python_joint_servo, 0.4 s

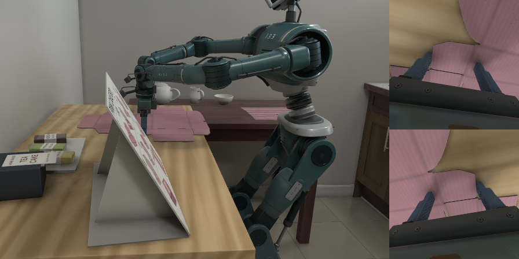R joints 85 32 -99 67 93 -75 34, 576 -217 15, 1 5 -100, 1 -100 -5, 84. L joints 78 13 -86 58 80 -83 45, 579 73 14, 2 -4 -100, 0 -100 4, 85. Torso joints 388. Base. Camera 552 1415 405, -12 -95 -28, -99 11 3
right.servo_j([1.483, 0.565, -1.727, 1.163, 1.621, -1.317, 0.585])
right.gripper.move(0.084)
left.servo_j([1.361, 0.222, -1.494, 1.005, 1.395, -1.448, 0.785])
left.gripper.move(0.085)
torso.move(0.388)
base.move(0.000, 0.000, 0.000)

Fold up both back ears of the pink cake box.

right.servo_j([1.507, 0.560, -1.706, 1.167, 1.639, -1.353, 0.601])
left.servo_j([1.381, 0.217, -1.464, 0.996, 1.423, -1.475, 0.774])
left.gripper.move(0.084)
